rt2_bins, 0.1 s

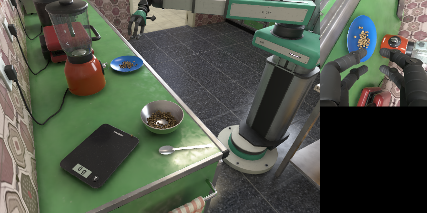R 715 -473 126, 67 53 -52, 40 32 86, 22, tips 19 -19 147, 18 19 147, -18 19 146, -18 -19 147. Camera 1241 569 598, -42 -63 -65, -83 56 0

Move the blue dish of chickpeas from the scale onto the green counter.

1 128 128 128 128 128 128 210 128 128 128 128 128 128 128 128 128 128 128 128
